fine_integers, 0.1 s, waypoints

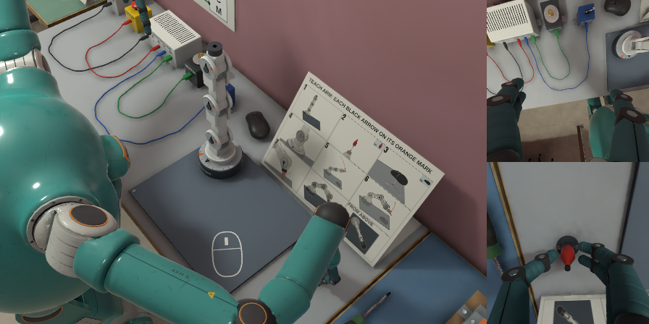R 507 -351 42, -1 -1 -100, -25 97 0, 31, tips 0 -24 145, 12 23 146, -12 23 146. L 349 348 358, 1 0 -100, 0 -100 0, 126, tips 0 75 145, 12 -74 147, -12 -74 147. Base. Camera 134 -728 1123, 26 55 -79, 90 -43 0
50749,-35083,4186,3991,-31053,59,3057,0,-2418,14548,1152,2348,14641,-1151,2349,14641,34939,34782,35772,31393,-8,85,12610,0,7515,14544,1152,-7409,14653,-1152,-7409,14653,0,0,0

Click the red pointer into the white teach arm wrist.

50719,-35086,3843,3859,-31126,-41,2464,0,-2077,14548,1152,1998,14641,-1152,1998,14641,34898,34778,35770,31415,10,10,12610,0,7515,14544,1152,-7409,14653,-1152,-7408,14653,26,3,5
